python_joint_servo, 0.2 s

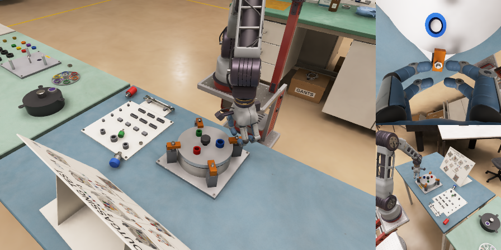R joints -30 22 118 10 43 148, 658 253 85, -11 8 -99, -58 -82 0, 24, tips 18 -19 131, 18 21 131, -18 18 130, -18 -18 130. Torso joints 421. Base. Camera 1277 475 665, -62 -45 -64, -60 80 2
arm.servo_j([-0.520, 0.389, 2.058, 0.177, 0.756, 2.575])
arm.gripper.move(0.024)
arm.move_thumb(0.018, -0.019, 0.131)
arm.move_index(0.018, 0.021, 0.131)
arm.move_middle(-0.018, 0.018, 0.130)
arm.move_ring(-0.018, -0.018, 0.130)
torso.move(0.421)
base.move(0.000, 0.000, 0.000)

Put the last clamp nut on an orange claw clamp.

arm.gripper.move(0.021)
arm.move_index(0.018, 0.019, 0.131)
arm.move_middle(-0.018, 0.017, 0.130)
